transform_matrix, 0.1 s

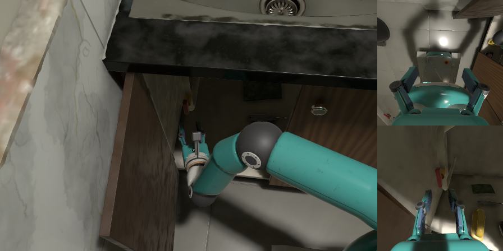R 563 -508 421, 30 -91 -30, -95 -29 -9, 38. L 437 -5 699, 0 0 -100, 0 -100 0, 96. Camera 403 -50 1401, 15 -42 -89, -98 -15 -10
right matrix: 0.004 -0.953 0.304 0.563 -0.311 -0.290 -0.905 -0.508 0.950 -0.091 -0.297 0.421; gripper: 0.038
left matrix: 1.000 0.000 -0.001 0.437 0.000 -1.000 -0.001 -0.005 -0.001 0.001 -1.000 0.699; gripper: 0.096

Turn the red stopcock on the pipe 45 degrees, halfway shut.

right matrix: -0.001 -0.953 0.304 0.564 -0.309 -0.289 -0.906 -0.507 0.951 -0.094 -0.294 0.421
left matrix: 1.000 0.000 -0.001 0.437 0.000 -1.000 0.000 -0.005 -0.001 0.000 -1.000 0.699
